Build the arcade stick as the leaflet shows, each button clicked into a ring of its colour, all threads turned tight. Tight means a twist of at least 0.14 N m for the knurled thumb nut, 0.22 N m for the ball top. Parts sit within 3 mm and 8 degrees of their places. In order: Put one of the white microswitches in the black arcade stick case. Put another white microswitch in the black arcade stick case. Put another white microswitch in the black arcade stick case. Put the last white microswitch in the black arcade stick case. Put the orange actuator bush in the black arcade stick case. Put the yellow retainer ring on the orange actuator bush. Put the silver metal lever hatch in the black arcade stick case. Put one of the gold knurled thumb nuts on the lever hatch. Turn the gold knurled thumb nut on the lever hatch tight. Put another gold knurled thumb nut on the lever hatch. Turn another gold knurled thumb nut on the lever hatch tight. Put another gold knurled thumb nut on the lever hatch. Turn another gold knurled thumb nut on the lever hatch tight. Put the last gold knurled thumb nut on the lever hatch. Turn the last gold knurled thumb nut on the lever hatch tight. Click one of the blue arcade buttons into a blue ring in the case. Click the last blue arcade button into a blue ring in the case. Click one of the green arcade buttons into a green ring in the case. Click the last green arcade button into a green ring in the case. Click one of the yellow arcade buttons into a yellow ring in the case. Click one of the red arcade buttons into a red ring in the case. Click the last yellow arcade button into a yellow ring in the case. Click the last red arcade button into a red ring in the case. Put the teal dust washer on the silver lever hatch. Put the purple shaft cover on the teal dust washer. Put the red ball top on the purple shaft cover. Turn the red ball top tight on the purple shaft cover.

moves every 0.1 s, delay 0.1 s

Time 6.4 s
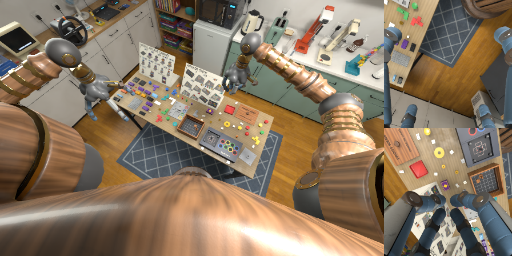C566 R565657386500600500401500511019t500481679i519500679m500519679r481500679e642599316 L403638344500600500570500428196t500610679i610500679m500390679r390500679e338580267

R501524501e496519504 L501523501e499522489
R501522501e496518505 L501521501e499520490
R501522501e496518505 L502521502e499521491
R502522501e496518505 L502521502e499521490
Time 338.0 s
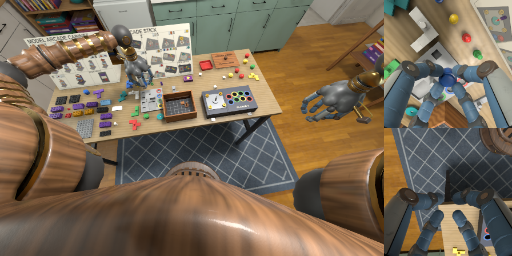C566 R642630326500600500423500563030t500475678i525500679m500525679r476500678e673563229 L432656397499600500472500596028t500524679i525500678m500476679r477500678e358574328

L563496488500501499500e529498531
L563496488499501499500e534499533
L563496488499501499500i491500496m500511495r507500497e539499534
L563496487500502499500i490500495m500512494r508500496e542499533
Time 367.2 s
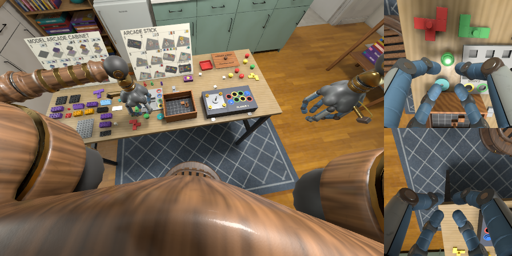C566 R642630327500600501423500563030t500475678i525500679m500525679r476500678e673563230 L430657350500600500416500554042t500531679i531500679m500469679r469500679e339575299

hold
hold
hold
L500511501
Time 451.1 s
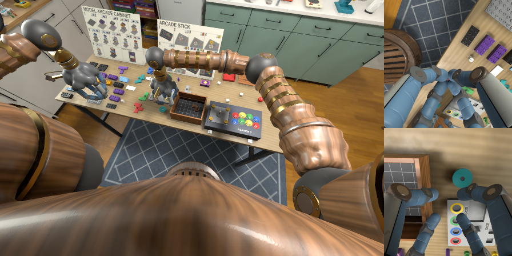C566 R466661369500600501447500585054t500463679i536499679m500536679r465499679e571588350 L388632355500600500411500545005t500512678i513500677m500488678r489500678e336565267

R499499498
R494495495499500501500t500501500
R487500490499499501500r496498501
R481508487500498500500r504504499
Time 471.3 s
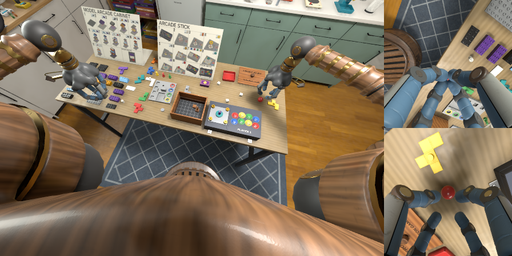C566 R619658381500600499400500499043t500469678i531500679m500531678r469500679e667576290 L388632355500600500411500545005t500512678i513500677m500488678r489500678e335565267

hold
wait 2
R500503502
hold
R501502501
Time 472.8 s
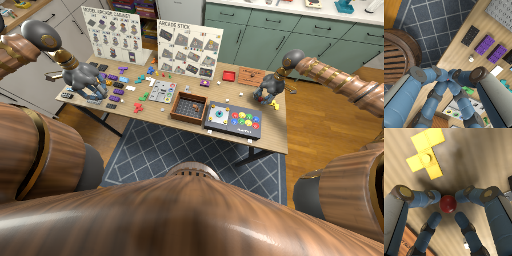C566 R619672381500600500400500494043t500469678i531500679m500531678r469500679e665583290 L388632355500600500411500545005t500512678i513500677m500488678r489500678e335565267

hold
hold
Rt500505500i496500500m500496500r505500500
Rt500510500m500491500
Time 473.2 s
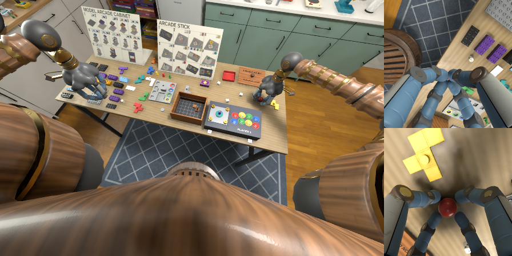C566 R619674381500600500400501494042t500470678i530500679m500531678r469500679e665584290 L387632355500600500411500545005t500512678i513500677m500488678r489500678e335565267

Rt500504500i496500500r505500500
Rt500504500i495500500m500496500r505500500
Rt500499500m500501500r505500500
Ri495500500r501500500
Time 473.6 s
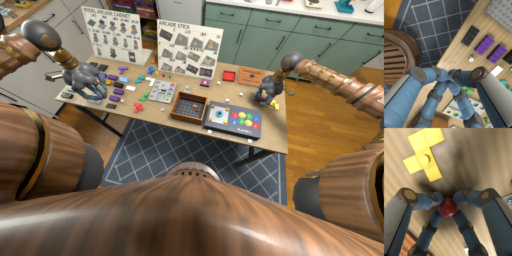C566 R619674381500600501400500494031t500475679i526500679m501526679r474500680e665584290 L388632355500600500411500545005t500512678i513500677m500488678r489500678e335565267

Rt500503499i497500498m499494498r504500498
Rt500506497i492500496m499489496r509500495
Rt500507496i491500494m500488495r511500494
Rt500505497i493500496m500492496r509500495
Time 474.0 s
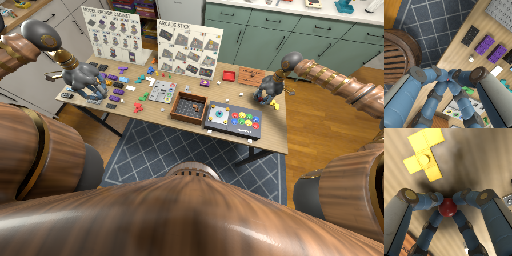C566 R619674381500600500400500494029t500475678i525500678m500524679r475500679e665584290 L388632355500600500411500545005t500512678i513500677m500488678r489500678e335565267

Rr508500496
hold
hold
R497494499
R493486497500498500500
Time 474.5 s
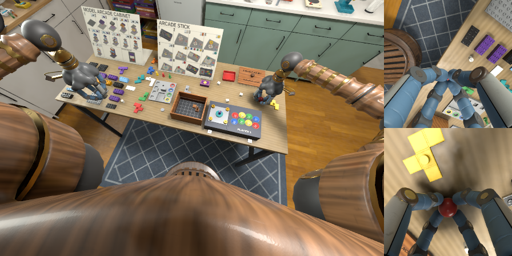C566 R619673381500600500400500494029t500475678i525500678m501524678r475500678e665584290 L387632355500600500411500545005t500512678i513500677m500488678r489500678e335565267

R488487495499489500500
R483491493499478500500
R470490487500466500500e500484506
R458486481500458500500t500506497i491500496m499490495r509500496e499480509
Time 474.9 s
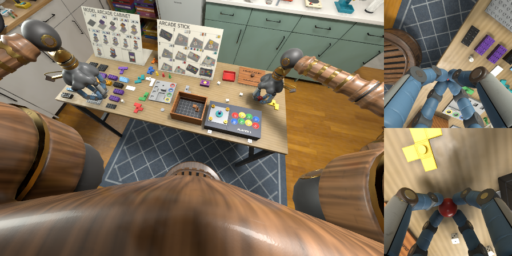C566 R612667378501600500404501471029t500475678i525500678m501524678r475500678e666579291 L387632355500600500411500545005t500512678i513500677m500488678r489500678e335565267

R452483477499453500500t500507497i490500495m499489495r510500495e496480514
R450483476499452501500t500508497m499488495r511500495e493480518
R449483477499452501500
R449483477499451500500
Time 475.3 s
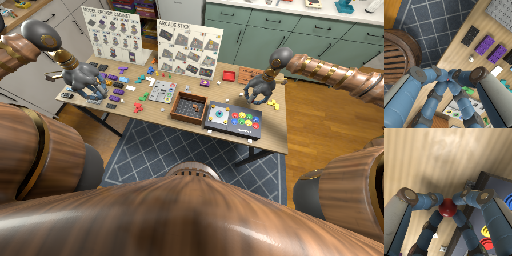C566 R590659368501600501446501416029t500476678i524500678m501524678r475499678e664571297 L388632355500600500411500545005t500512678i513500677m500488678r489500678e335565267

R449482477499451500500
R449483476499451501500e481481530
R450483477499451501500e477480533
R451483477499453501500e473483535
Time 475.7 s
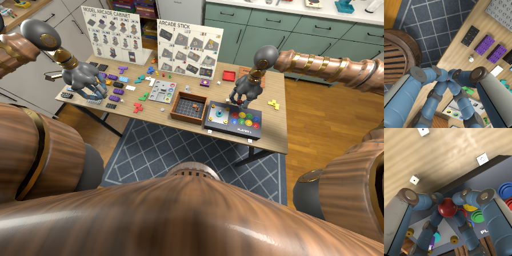C566 R568651357501600501518501402028t500476679i524500678m501524679r475499678e657564308 L388632355500600500411500545005t500512678i513500677m500488678r489500678e335565267

R455485479499457501500e473487533
R460487482499462501500e472488531
R470490487499470501500
R479494491499479501500
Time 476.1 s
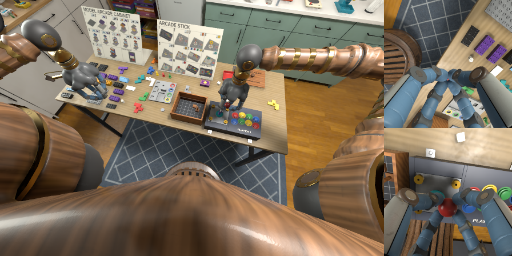C566 R548644348501600501572500431028t500476679i524500678m501524679r475499678e648560319 L388632355500600500411500545005t500512678i513500677m500488678r489500678e336565267

R490497496499490501500
R498500499500497500500
hold
hold
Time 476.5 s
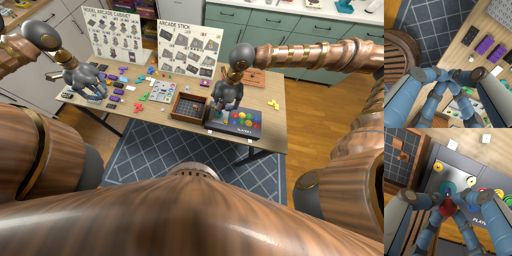C566 R544642346501600501582500442028t500476679i524500678m501524679r475499678e646559321 L388632355500600500411500545005t500512678i513500677m500488678r489500678e335565267

R502510502499501501500
R502517502t500508496i491499496m500488494
R502517502500500501500
R502513501
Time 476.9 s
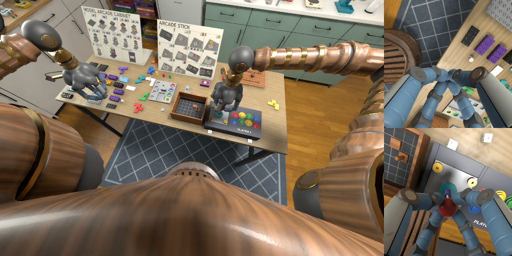C566 R544646346500600500581500442028t500476679i525500678m501524679r475499678e646563321 L388632355500600500411500545005t500512678i513500677m500488678r489500678e335565267

R502510501
R501509501
R501506501
hold
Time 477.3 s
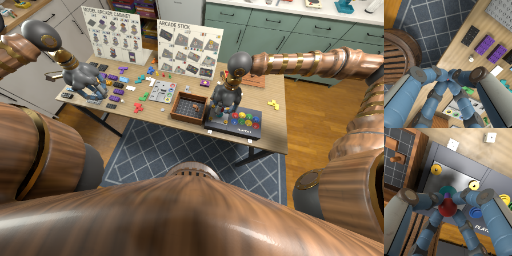C566 R544650346500600500581500442028t500476679i525499678m501523678r476500678e646565321 L388632355500600500411500545005t500512678i513500677m500488678r489500678e335565267

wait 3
R502501501
hold
hold
R502501501500506500500t500510495i489500495m499486493r512500495
R502501501500514500500m499485492r513500494
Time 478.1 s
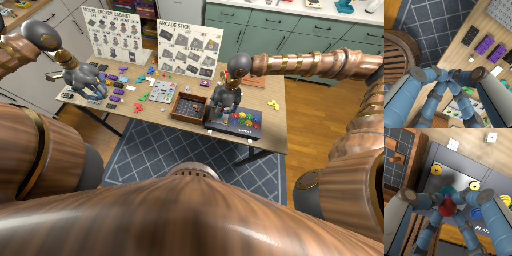C566 R545650346500600500581500442028t500475679i525499678m501523678r476499678e646565321 L388632355500600500411500545005t500512678i513500677m500488678r489500678e336565267

R502501501500527500500t500511495i488501495e495500505
R502501501500540500500
R502502501500547500500
R502502501499549500500t501511494e496507504
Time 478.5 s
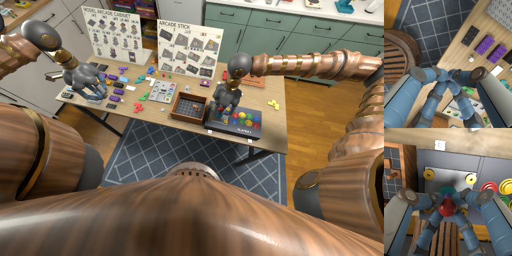C566 R545650346500600501546501411028t500476679i524499678m501523678r476499679e647568320 L388632355500600500411500545005t500512678i513500677m500488678r489500678e336565267

R502501501499549500500
R502502501500549500500
R502502501500549500500
R502501501500549500500e493508505
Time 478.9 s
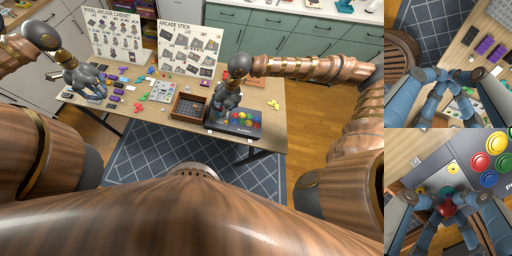C566 R545650346499600501474500403028t500476678i524500678m501523678r475500679e647573319 L388632355500600500411500545005t500512678i513500677m500488678r489500678e336565267

R502502501500549500500
R502502501500549500500i489499495m499484492
R502501501499549500500e495509504
R502502501499549500500
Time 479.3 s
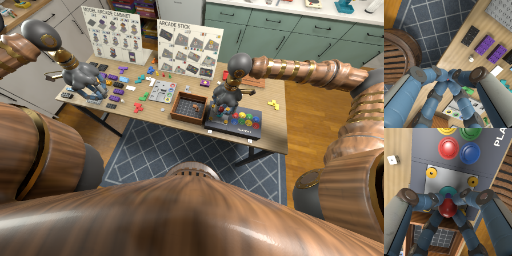C566 R545650346500600501416500446028t500476678i524500678m501524678r475500679e647578318 L388632355500600500411500545005t500512678i513500677m500488678r489500678e336565267

R502502501500549499500
R502501501500549499500
R503502501500549500500e492510504
R503502501500549500500
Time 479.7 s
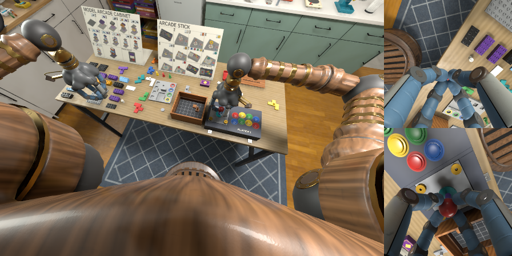C566 R545650346500600500401500517028t500476678i524500679m501524679r476500679e646584317 L388632355500600500411500545005t500512678i513500677m500488678r489500678e336565267

R502502501500549500500
R502502501500549500500t501510495m498483491r512498494
R503502501499549500500e492513503
R502502501499548500500
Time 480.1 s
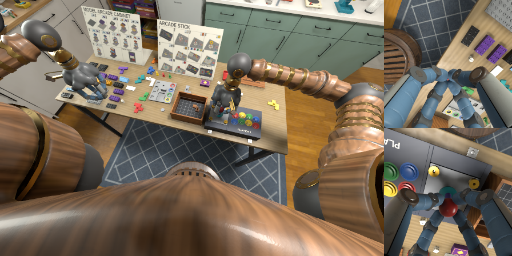C566 R545650346500600501431500573028t500476678i525500679m501524679r476500679e646590316 L388632355500600500411500545005t500512678i513500677m500488678r489500678e336565267

R502502501500548499500
R502502500500549500500e492514502
R502502500500549500500
R503502501500549500500
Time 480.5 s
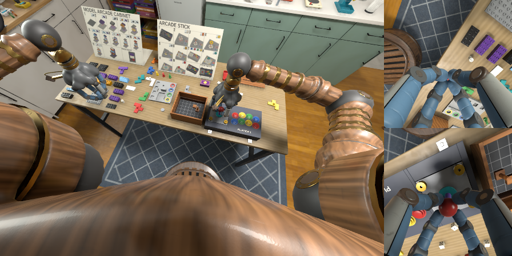C566 R545650346500600500498500600028t500476678i525499679m502524678r476500679e644597315 L388632355500600500411500545005t500512678i513500677m500488678r489500678e336565267

R502502501500548500500e489517502
R502502500500548500500
R502502500499549500500e489517501
R502502501499549500500
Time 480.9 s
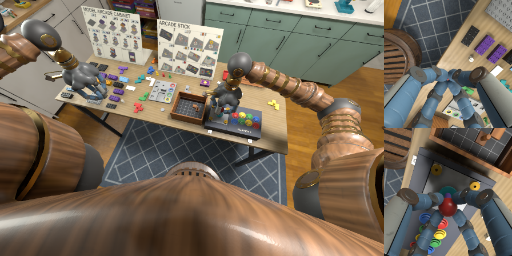C566 R545650346499600500572500569028t500476678i525499679m502523678r476499678e641608312 L388632355500600500411500545005t500512678i513500677m500488678r489500678e336565267

R502502501500550499500
R502502500500546499500e486517502
R502502500500527500500
hold
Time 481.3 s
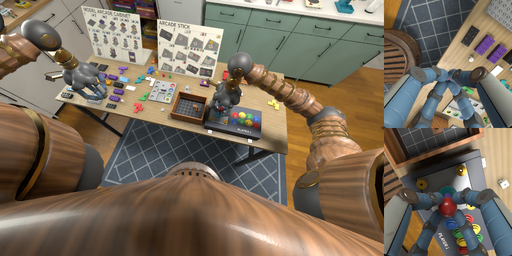C566 R545650346500600500599500513028t500475679i525499679m501523678r476499679e638615310 L388632355500600500411500545005t500512678i513500677m500488678r489500678e336565267

hold
Rt501511495i489501495m497486493r511500495
Rt500505498i495501498m499493497r505500498e497491509
R502502501500498499500t500499500i500499500m501500500r499500500e500485511
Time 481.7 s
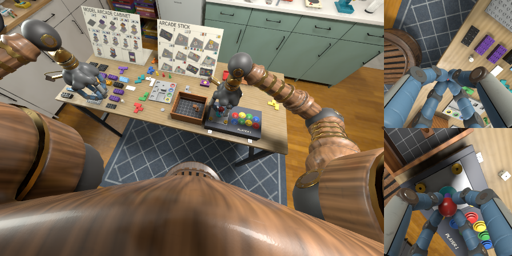C566 R545650346499600500600501505028t500475679i525499679m501523678r476499679e638615310 L388632355500600500411500545005t500512678i513500677m500488678r489500678e336565267

R502502501500497500500i501500500m500501500e501483511
R501502501499497500500t500499500i502500500m500502500r499500500e502484511
R501502501499497500500t500498500i502500500m500502500r498500500e501483511
R501502501500496500500t500497500i503500500m500504500r497501500e501484510
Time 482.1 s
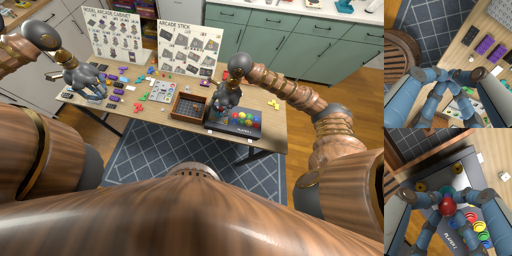C566 R545650346500600500600500509033t500472679i527499679m501525678r474498679e641608312 L388632355500600500411500545005t500512678i513500677m500488678r489500678e335565267

R501502500500494500500t500495499i505501499m499506500r494501499e501481511
R501502500500489500500i504501500r495501500e501480511
R501501501500474501500t500498500m499504500r497501500
R501502501499459501500e501480510
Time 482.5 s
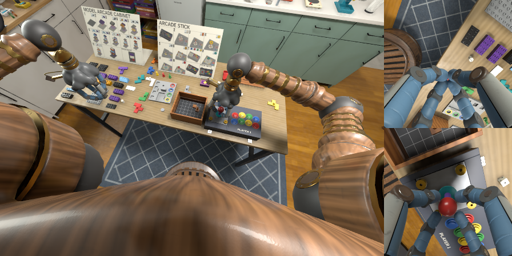C566 R545650346500600500595500530043t500468678i531500679m500530678r469499679e643601313 L388632355500600500411500545005t500512678i513500677m500488678r489500678e336565267

R501502501499452500500
R501501501500451500500
R502501501500451500500e499480510
R502502501500451501500
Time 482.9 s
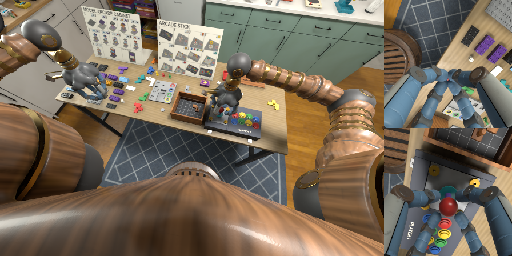C566 R545650346501600500558500581044t500468679i531500679m500531678r469500679e644595315 L388632355500600500411500545005t500512678i513500677m500488678r489500678e336565267

R501502501499452501500e498480510
R501502501499452500500
R501501502500451500500
R501501501500451500500e497482509
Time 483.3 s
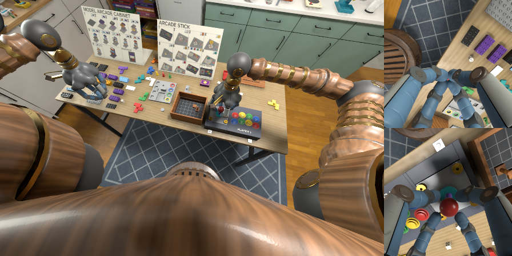C566 R545650346501600500479500598044t500468679i531500679m500531678r469500679e646586317 L388632355500600500411500545005t500512678i513500677m500488678r489500678e335565267

R501502500500451500500
R501502501500451500500
R501501501500451501500e495483508
R502501501500451500500
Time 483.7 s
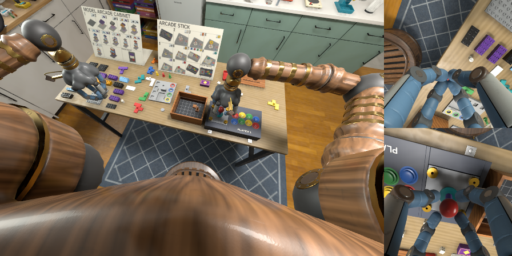C566 R545650346500600500418500558044t500468679i531500679m500531678r469500679e646579319 L388632355500600500411500545005t500512678i513500677m500488678r489500678e335565267

R501502501500452500500
R501502501499453500500e494484509
R501501501499454500500
R501501501500454500500
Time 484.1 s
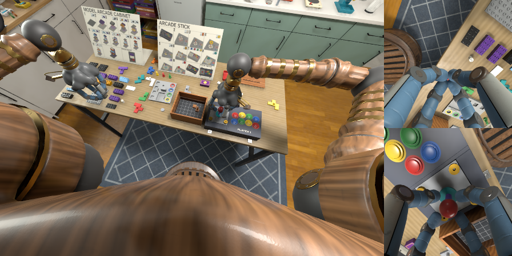C566 R545650346501600500401501489044t500468679i531500679m500531678r469500679e646573320 L388632355500600500411500545005t500512678i513500677m500488678r489500678e335565267

R501502501500453500500e496486507
R502502501500453500500
R502501501500453500500
R501501501500453501500e494488506
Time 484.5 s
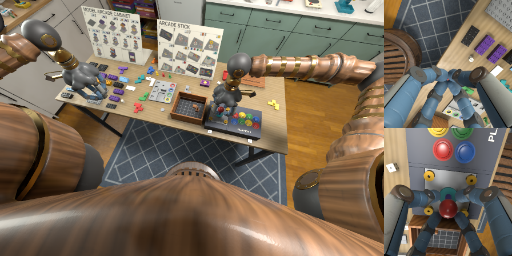C566 R545650346500600501432501427044t500468679i531500679m500531678r469500679e646569320 L388632355500600500411500545005t500512678i513500677m500488678r489500678e335565267

R501502501500453501500
R501502501500454500500
R502502500500454500500e493486507
R501501501500453500500
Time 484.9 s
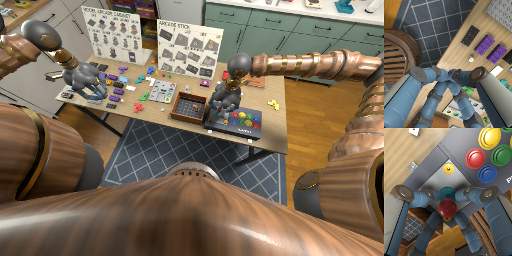C566 R545650346500600501487500401044t500468679i531500679m500531678r469500679e646566321 L388632355500600500411500545005t500512678i513500677m500488678r489500678e335565267

R501501501500453500500
R501502501500453500500
R502502501500453500500e494488506
R502501502500453500500
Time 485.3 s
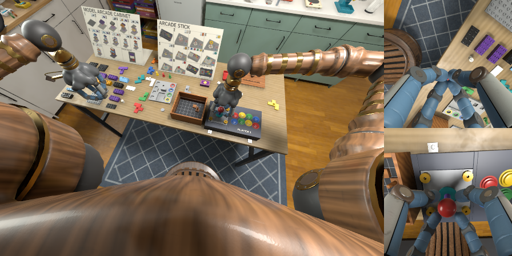C566 R545651346500600500563500422044t500468679i531500679m500531678r469500679e645560322 L388632355500600500411500545005t500512678i513500677m500488678r489500678e335565267

R501501502499463500500t500505500i495500500m500496500r505500500
R501502502499482501500t500510500m500491500r510500500
R501502501500497501500t500505500i494500500r505500500
Rt500506500i494500500m500496500r501500500
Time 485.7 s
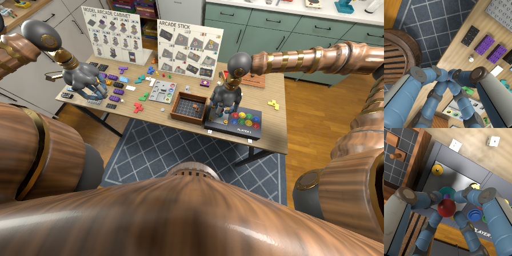C566 R545650346499600500585500447031t500474680i527500679m500525679r473500680e645559322 L388632355500600500411500545005t500512678i513500677m500488678r489500678e336565267

R502502501t500503499i498500499r504500499
Rt500507497i494500497m499495497r509500496
Rt500509495i491500494m499490494r514500493
R502502501500502500500t500511494i489500494m500488493r516500492
R502501501500508500500t500511494i488500494m500487493r516500492
